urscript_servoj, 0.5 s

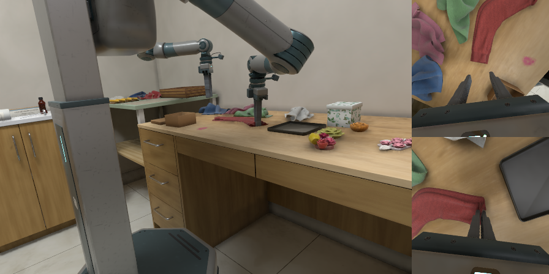R joints 47 28 -68 96 52 -84 92, 580 -113 745, 7 10 -99, -54 -83 -12, 5. L joints 67 42 -79 102 73 -89 8, 595 236 872, 0 0 -100, -77 -64 0, 54. Torso joints 758. Base. Camera -282 -832 962, 60 77 -23, 77 -63 -9
servoj([0.8183, 0.4961, -1.1929, 1.6703, 0.9137, -1.4707, 1.6102]) # right
rq_move(245) # right
servoj([1.1753, 0.7373, -1.3772, 1.7742, 1.2657, -1.5493, 0.1401]) # left
rq_move(147) # left
set_torso([0.758])
set_base([0.000, 0.000, 0.0000])

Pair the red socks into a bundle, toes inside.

servoj([0.8566, 0.4697, -1.1895, 1.6685, 0.9430, -1.5444, 1.6286]) # right
rq_move(255) # right
servoj([1.1755, 0.7380, -1.3770, 1.7760, 1.2659, -1.5496, 0.1409]) # left
set_base([0.000, 0.000, -0.0002])
